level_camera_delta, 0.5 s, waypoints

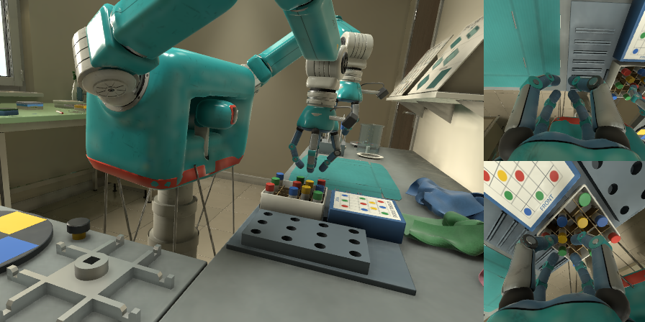R 164 137 633, -1 100 -1, -95 -1 32, 31, tips 0 -22 123, 22 0 123, 0 22 123, -22 0 123. L 273 72 811, -2 100 0, 47 1 -88, 21, tips 0 17 123, 17 0 123, 0 -17 123, -17 0 123. Base. Camera 250, 2 22 98, 100 -8 0

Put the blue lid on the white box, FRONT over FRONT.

R495491495500500499501t500501500i500500500m500500500r500500500 L500500500500500500501t500500500i500500500m500500500r500500500 B500500500
